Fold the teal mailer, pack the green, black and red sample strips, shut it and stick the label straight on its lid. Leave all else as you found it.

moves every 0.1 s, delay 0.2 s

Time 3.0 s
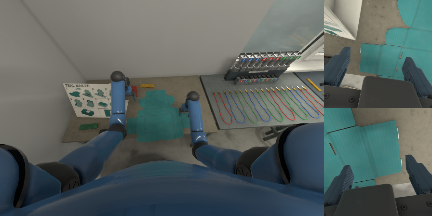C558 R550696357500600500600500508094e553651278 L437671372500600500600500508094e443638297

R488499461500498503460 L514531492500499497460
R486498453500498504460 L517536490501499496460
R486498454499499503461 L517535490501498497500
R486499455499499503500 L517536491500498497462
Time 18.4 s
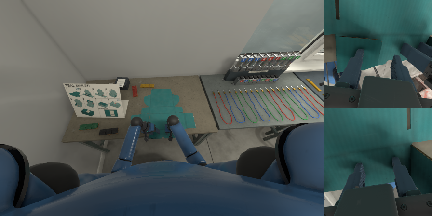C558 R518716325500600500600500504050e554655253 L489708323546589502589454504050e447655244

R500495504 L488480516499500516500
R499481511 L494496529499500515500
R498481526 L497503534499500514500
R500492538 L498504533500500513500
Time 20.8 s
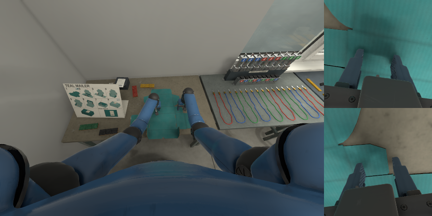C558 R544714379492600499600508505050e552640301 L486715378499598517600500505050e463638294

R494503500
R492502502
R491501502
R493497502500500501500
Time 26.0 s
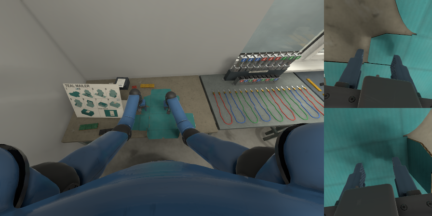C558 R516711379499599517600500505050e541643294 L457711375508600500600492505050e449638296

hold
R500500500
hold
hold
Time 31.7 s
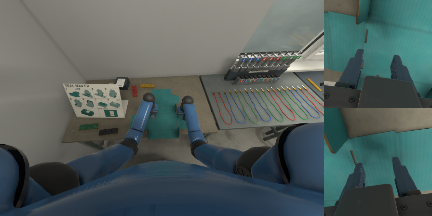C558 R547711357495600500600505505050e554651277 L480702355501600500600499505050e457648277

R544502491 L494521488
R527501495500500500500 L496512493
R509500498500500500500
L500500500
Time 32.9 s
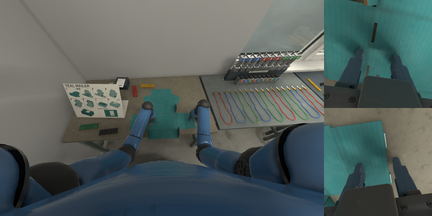C558 R567714353492600500600508505050e558652275 L477716349501600500600499505050e455650272

R493503500
R491503501
R490502501499501501500
R492497501
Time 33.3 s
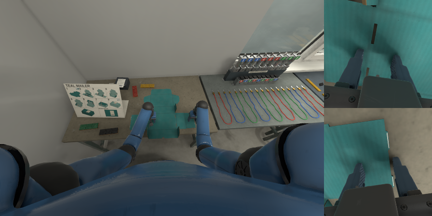C558 R566716354493600500600507505051e558652276 L477716351500600501600500505050e455650275

R493491501
R491486501
R489482500
R487482500499499502507
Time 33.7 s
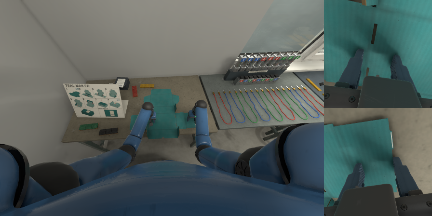C558 R564714354494600500600506504053e557652275 L476716350500600500600500505050e455650274

R485483500
R482485501
R484490501
R500503501500500505500
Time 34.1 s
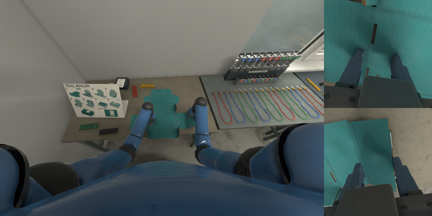C558 R561705354494600500600506504053e556652275 L477716350500600500600500505050e455650274

R516517502500500507500
R519531502499500509500
R514535502499500509500
R504522502500500506500
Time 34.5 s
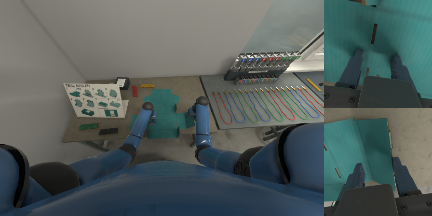C558 R562705354489599500599511505050e558652275 L477716350500600500600500505050e456650274

R495504502500500503500
R489489501500500504500
R486478501499500506500
R481472500499500507500
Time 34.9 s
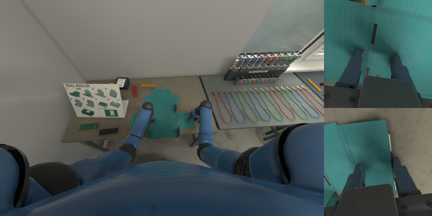C558 R564714354479598499598521504051e559652277 L477716350500600500600500505050e455650274

R478468501499500507500
R475466501499500508500
R472465501500500508500
R468467500502499508500
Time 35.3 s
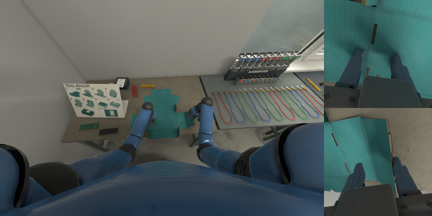C558 R557702353471596499596529504051e559652276 L477716350500600500600500505050e455650274

R463470500504499509500
R457476500505500510500
R454483500504500510500
R452492500501499511500
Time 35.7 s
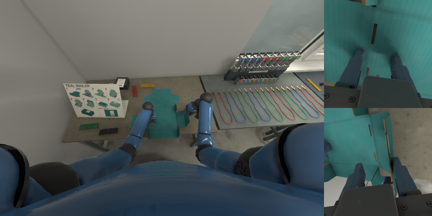C558 R544687353459591502591540506051e557652275 L477716350500600500600500505050e455650274

R452499500499499512500
R455507500497499511500
R461511500496499509500
R476509501497500506500
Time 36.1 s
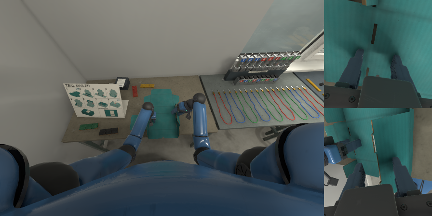C558 R523682352446584504584554508050e555653272 L477716350500600500600500505050e456650274

R492504502499500502500
R505496502502500497500
R511489502504501493500
R513487502505501491500
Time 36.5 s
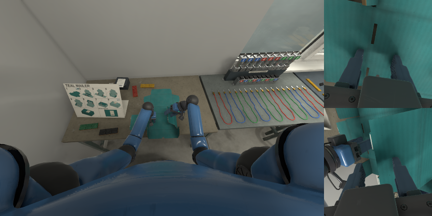C558 R512685351439579501579561506050e553653273 L477716350500600500600500505050e456650274

R513487503505501491500
R514487503504501492500
R515488503503501491500
R515488503504501491500
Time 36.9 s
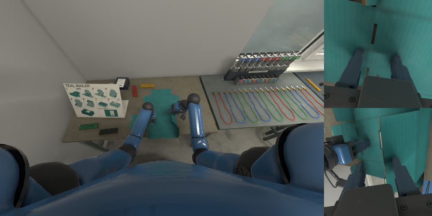C558 R517679351449586508586551510050e553653271 L477716350500600500600500505050e455650274

R513489503504501491500 L499509499
R507502503501502487500 L497496499
R500514503499503483500 L491482499
R497519501499503483500 L478481500500500498500
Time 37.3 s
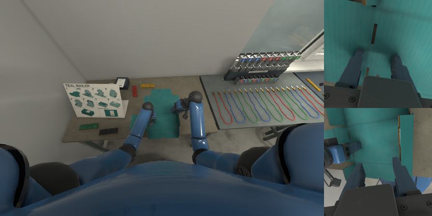C558 R524673351463592515593535511050e552653271 L477716350500600500600500505050e455650273

R497520499499502483500 L464492498500500497500
R497523499498502485500 L457499497500500498500
R497528500497502488500 L457500498500500498500
R499540500495501492500 L457501499500500498500
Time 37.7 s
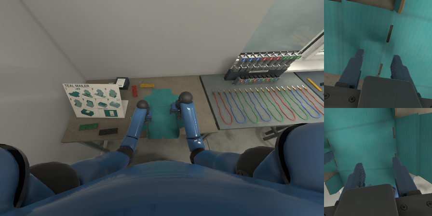C558 R524681351486598514599513507050e549653270 L468710349503600500600497505050e452651270

R500549501494500496500 L457502499500500498500
R501552500493500499500 L457502498500500498500
R500549499493500500500 L460501498500500498500
R500530499496500500500 L476500498
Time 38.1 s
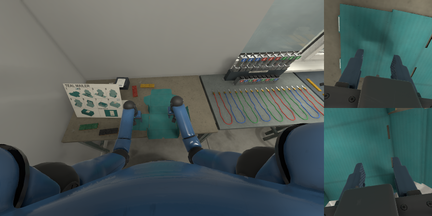C558 R523698351499600507600500505050e548652272 L448711348506600500600494505050e446652268

R500508500499500500500 L492500499
hold
L501500500
hold
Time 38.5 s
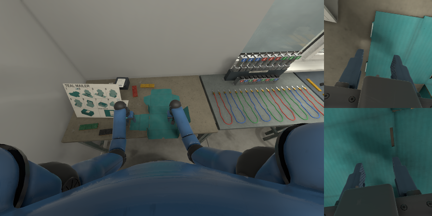C558 R523712351500600500600500505050e547652275 L437711347509600500600491505050e444652268

hold
R500510500 L500508500
R500518500 L501515500
R500517500 L501513500
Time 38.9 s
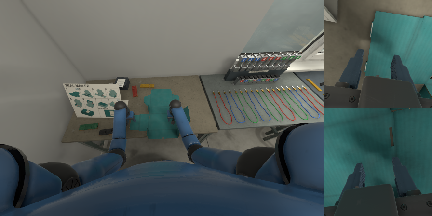C558 R523711351500600500600500505050e547652275 L437711347508600500600492505050e443652268

R500513500 L501508500
L503505500
R500513499 L507503502
L509503502
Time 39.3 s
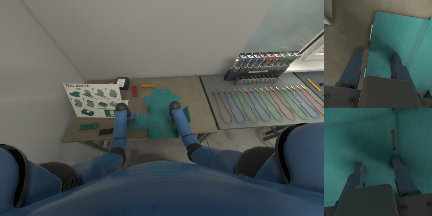C558 R523716352500600500600500505050e547652277 L437716348508600500600492505050e444651270

L510501502
L508497502
L506491502
L507485502
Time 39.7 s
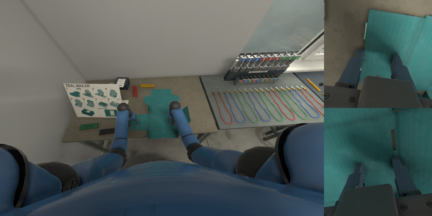C558 R523716352500600500600500505050e547652277 L440716348507600500600493505052e444652269

L509482502
L512482502
L514482502
L517484503
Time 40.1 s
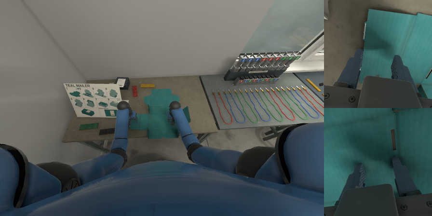C558 R523716353500600500600500505050e547652277 L441710348507600500600493505053e445652269

L515489503
L499502502500500496500
L483517501500500493500
L481530501500500491500
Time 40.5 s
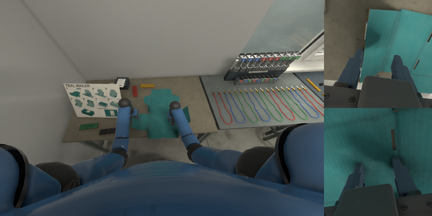C558 R523716353500600500600500505050e547652277 L446702349506600500600494505052e446652270

L486534502500500491500
L495522502500500494500
L504505502501500496500
L511489502501500495500
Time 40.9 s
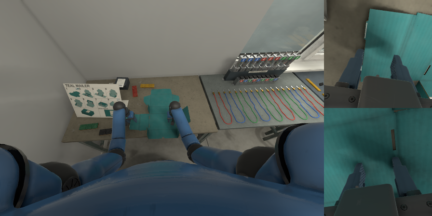C558 R523716352500600500600500505050e547652277 L439713348518598500598482505050e443651270

L514478502500500494500
L518471503499500493500
L522468503500500493500
L524466503500500493500
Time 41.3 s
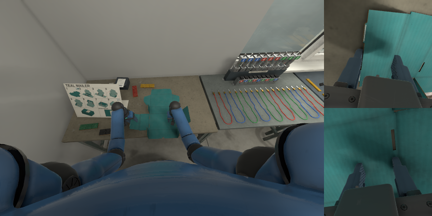C558 R523716353500600500600500505050e547652277 L442709348525597502597475504052e442652270

L528465503500500492500
L533467503503500492500
L537470503505501491500
L542477503505501490500
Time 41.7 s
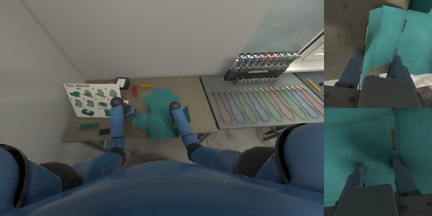C558 R523716352500600500600500505050e547652277 L452694349535594502594465504051e443651270

L546483504504501490500
L548491504502501490500
L548499504500501489500
L545507504498500489500
